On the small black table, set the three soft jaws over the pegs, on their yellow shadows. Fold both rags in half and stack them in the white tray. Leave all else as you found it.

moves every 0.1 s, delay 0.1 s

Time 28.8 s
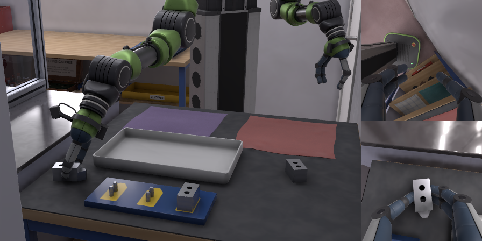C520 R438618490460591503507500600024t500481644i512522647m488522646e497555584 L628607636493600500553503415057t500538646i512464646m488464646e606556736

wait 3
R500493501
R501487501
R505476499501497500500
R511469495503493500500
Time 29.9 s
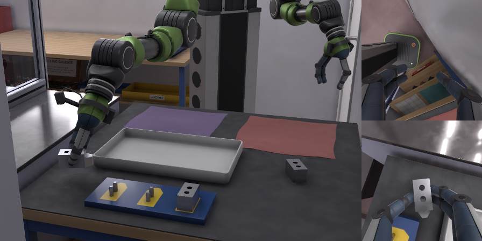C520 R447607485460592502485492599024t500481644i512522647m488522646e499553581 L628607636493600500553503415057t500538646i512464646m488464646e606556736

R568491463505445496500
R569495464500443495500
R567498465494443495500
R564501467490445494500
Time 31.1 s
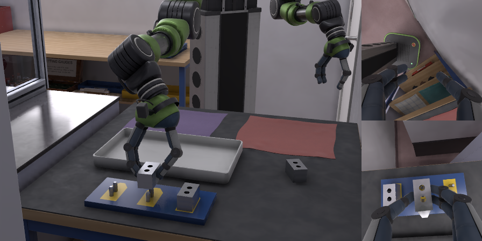C520 R486606463489591461404500528024t500481644i512522647m488522646e501546572 L628607636493600500553503415057t500538646i512464646m488464646e606556736

R501500501
R500501501500501501500
R501503501
R501504501
R501505501500501501500
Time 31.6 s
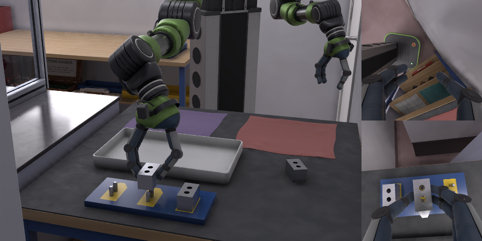C520 R486607463488591461404500529024t500481644i512522647m488522646e501546572 L628607636493600500553503415057t500538646i512464646m488464646e606556736

R501505501t500527487i500474489m500474489
R501505502499501501500
R501505502
R500505502
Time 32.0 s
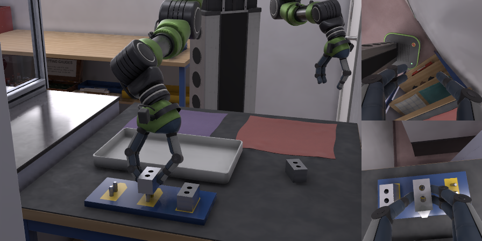C520 R487609463487591461404499530024t500481644i512522646m488522646e501547572 L628607636493600500553503415057t500538646i512464646m488464646e606556736

R500504501
R500504501
R500505501
R501505501
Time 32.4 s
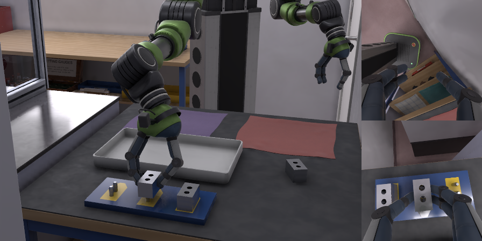C520 R487611463487591461405499530024t500481644i512522646m488522646e501546572 L628607636493600500553503415057t500538646i512464646m488464646e606556736

R501505502
R501505502
R500504502
R500505501
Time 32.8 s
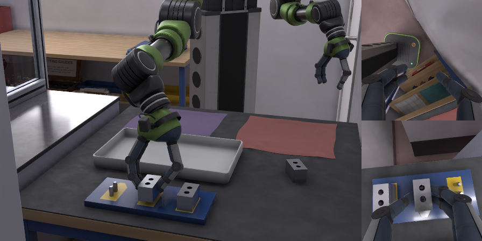C520 R487614463487591461405499530024t500481644i512522646m488522646e501546571 L628607636493600500553503415057t500538646i512464646m488464646e606556736

R500504501
R501504501
R501502502
hold
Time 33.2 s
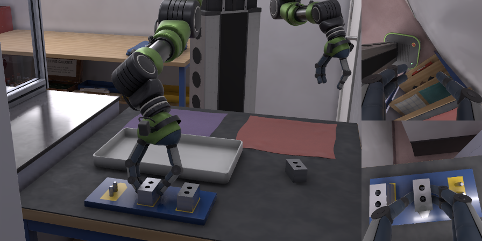C520 R487615462486591461405499530024t500481644i512522646m488522646e501545571 L628607636493600500553503415057t500538646i512464646m488464646e606556736

hold
R500499501500500500500
hold
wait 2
R500498501
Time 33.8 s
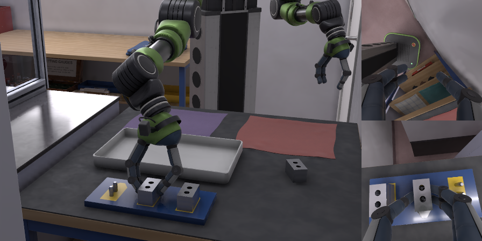C520 R486615462486591461405498530024t500480644i512522646m488522646e501545571 L628607636493600500553503415057t500538646i512464646m488464646e606556736

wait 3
Rt500526489m500475490
Rt500513496i500487496m500488496
Rt500499500i500500501m500500501
Rt500499500i500502500m500502500
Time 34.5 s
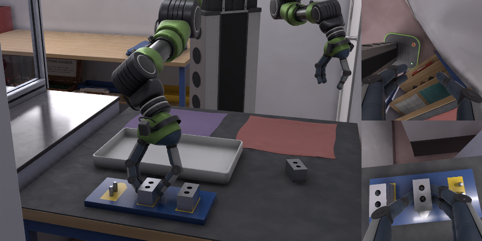C520 R486615462486591461405499530025t500480645i512522646m488522646e501545571 L628607636493600500553503415057t500538646i512464646m488464646e606556736

R501499501t500498499i500503500m500503500
Rt500497499i500504499m500504499
Rt500491500i500509500m500509500
Rt500489501
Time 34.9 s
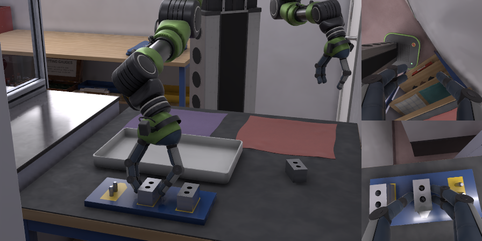C520 R487615462486591461405499530035t500475644i512527646m488527646e501545571 L628607636493600500553503415057t500538646i512464646m488464646e606556736

R500499502
hold
hold
R501500502
R501501502
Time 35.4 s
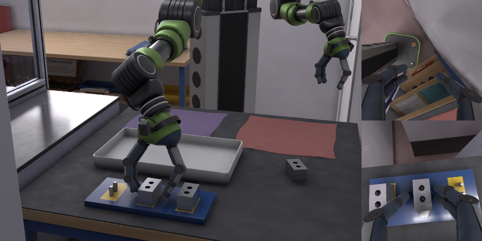C520 R486615462486591461405499530049t500466645i512533647m488533647e501546571 L628607636493600500553503415057t500538646i512464646m488464646e606556736

R501497502
R501490502
R504480503500499500500
R510472505500498500500
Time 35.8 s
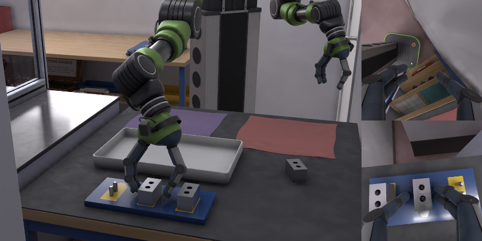C520 R487614463486591461405499530049t500466645i512533647m488533647e501546572 L628607636493600500553503415057t500538646i512464646m488464646e606556736

R525471511499496500500
R543475519498494501500
R558483526498491501500
R567489529497490501500
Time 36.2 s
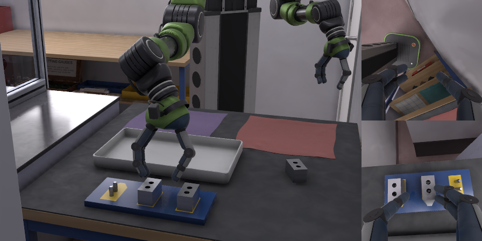C520 R495606466488590459403499525049t500466645i512533647m488533647e507553579 L628607636493600500553503415057t500538646i512464646m488464646e606556736

R571493531497489501500
R575495532497489500500
R577497533496488500500
R578498534496488499500
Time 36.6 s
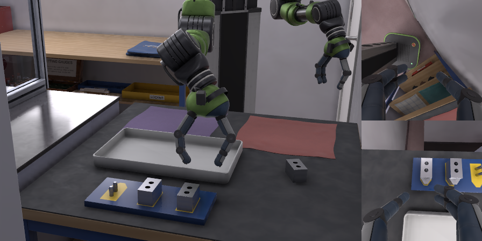C520 R519603476492589455401498513049t500466645i512533647m488533647e516561590 L628607636493600500553503415057t500538646i512464646m488464646e606556736

R578501534496488499500
R577502534497488499500
R575503532497488499500
R571504531497489499500
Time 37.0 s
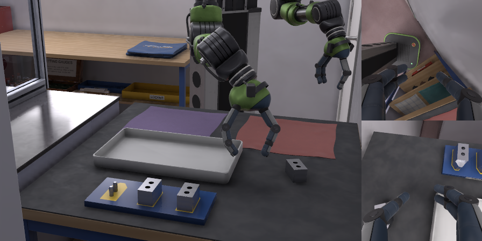C520 R545604486499587451400499500049t500466645i512533647m488533647e522566601 L628607636493600500553503415057t500538646i512464646m488464646e606556736

R560504526497490499500
R546504521498492499500
R529502513498495499500
R515501507
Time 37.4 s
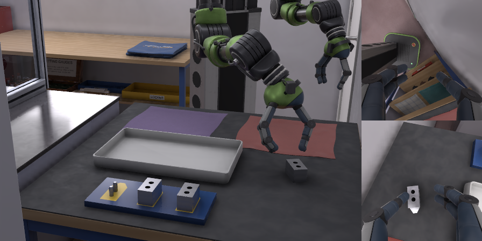C520 R564605494505585448401499489049t500466645i512533647m488533647e526567606 L629607636493600500553503415057t500538646i512464646m488464646e606556736

hold
hold
hold
hold
hold
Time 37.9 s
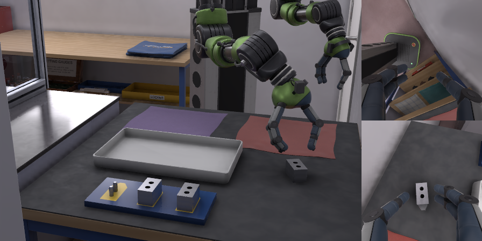C520 R567605495506585448401499488049t500466645i512533647m488533647e526567606 L628607636493600500553503415057t500538646i512464646m488464646e606556736

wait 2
R499506500
R499514500
R499524500
R499529499
R500529500500500499500
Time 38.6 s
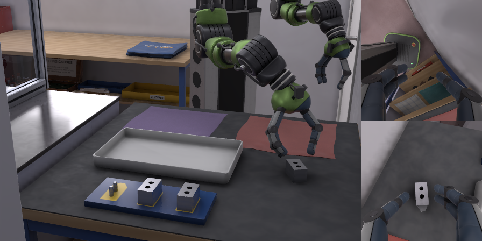C520 R567610495506585448401499488049t500466645i512533647m488533647e526567606 L629607636493600500553503415057t500538646i512464646m488464646e606556736

R500524500
R500515500
hold
hold
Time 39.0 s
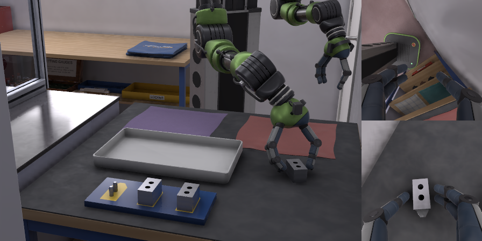C520 R567618495506585448401500488049t500466645i512533647m488533647e526567606 L628607636493600500553503415057t500538646i512464646m488464646e606556736

Rt500504500i500496500m500496500
Rt500505500i500495500m500495500
Rt500505500i500495500m500495500
Rt500505500i500495500m500495500
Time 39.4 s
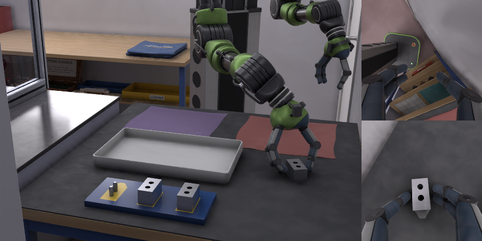C520 R567618494506585448401500488041t500470646i512529647m488529647e526567606 L628607636493600500553503415057t500538646i512464646m488464646e606556736

Rt500505500i500495500m500495500
Rt500505500i500495500m500495500
Rt500505500i500495500m500495500
Rt500505500i500495500m500495500
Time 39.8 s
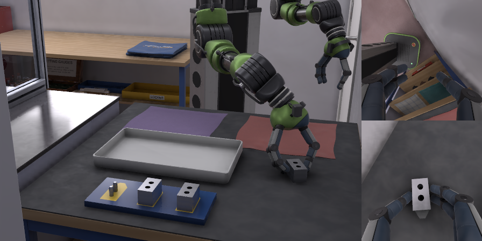C520 R567618494507585448401500488031t500475646i512523647m488523647e526567606 L628607636493600500553503415057t500538646i512464646m488464646e606556736

Rt500500499i500495500m500495500
Rt500499500i500498500m500498500
Rt500512496i500491497m500492497
Rt500525490i500483493m500484493
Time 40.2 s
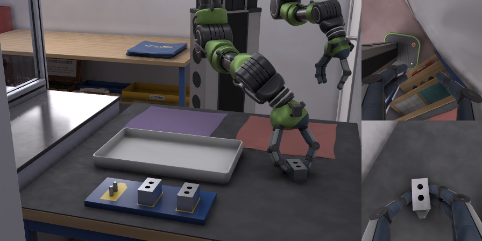C520 R567618494506585448401500488028t500476645i512521647m488521647e526567606 L628607636493600500553503415057t500538646i512464646m488464646e606556736

Rt500533484i500477490m500477490
Ri500477490
Rt500529486m500477491
Ri500476490
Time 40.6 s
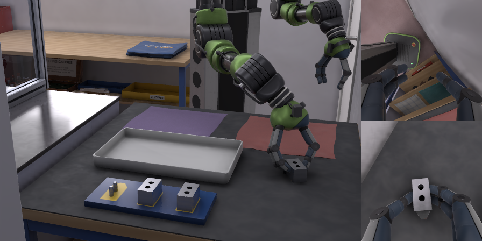C520 R567619494507585448401500488024t500479644i512520646m488521646e526567606 L628607636493600500553503415057t500538646i512464646m488464646e606556736

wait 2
R500493501
R499486501
R494474500
R485467497500502500500
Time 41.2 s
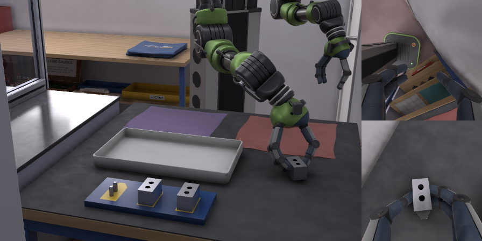C520 R566615494507585448401500488024t500479644i512520646m488521646e526567606 L628607636493600500553503415057t500538646i512464646m488464646e606556736

R467465492500504501500
R449469488500506501500
R433475484500508501500
R425480482500509500500
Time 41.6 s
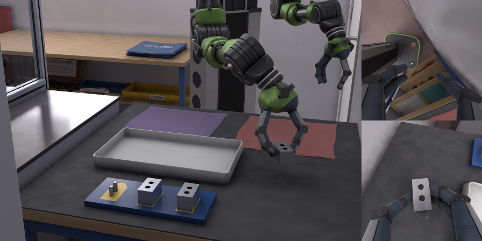C520 R553605491503585447400500494024t500479644i512520646m488521646e523567604 L629607636493600500553503415057t500538646i512464646m488464646e606556736

R421484480500509500500
R419487480500509501500
R416491479501510501500
R414493478500510501500
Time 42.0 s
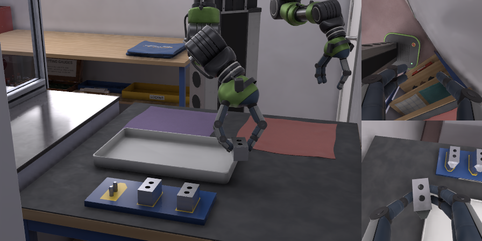C520 R530601485499585447400500502024t500479644i512520646m488521646e518566601 L628607636493600500553503415057t500538646i512464646m488464646e606556736

R414498479500510500500
R416502479500510500500
R418505480500510500500
R419508480500510501500
